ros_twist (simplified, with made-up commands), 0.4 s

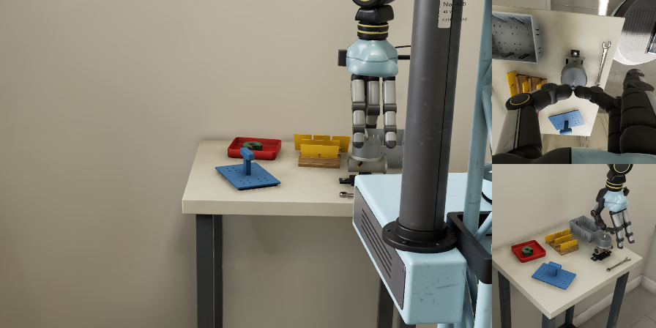R 630 108 984, 1 0 -100, -100 9 -1, 3, tips 0 -16 158, 30 102 174, 0 10 160, -30 96 176. Camera -935 483 1426, 95 -8 -31, -8 -100 1

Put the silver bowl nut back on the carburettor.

twist: {linear: {x: -0.002, y: -0.003, z: -0.014}, angular: {x: 0.00, y: 0.00, z: 0.00}}
gripper: {position: 0.000}
thumb: {thumb_x: 0.000, thumb_y: 0.000, thumb_z: 0.000}
index: {index_x: 0.000, index_y: 0.000, index_z: 0.000}
middle: {middle_x: 0.000, middle_y: 0.000, middle_z: 0.000}
ring: {ring_x: 0.000, ring_y: 0.000, ring_z: 0.000}
